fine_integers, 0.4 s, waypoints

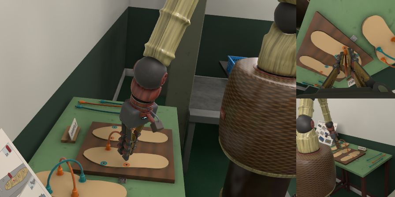R 544 240 76, 15 -19 -97, 77 64 0, 12. Camera 537 1000 589, -5 -91 -41, -100 1 9
54405,24020,7624,12393,26382,-1578,1158

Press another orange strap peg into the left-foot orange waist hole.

54368,23764,6762,12392,26370,-1584,23
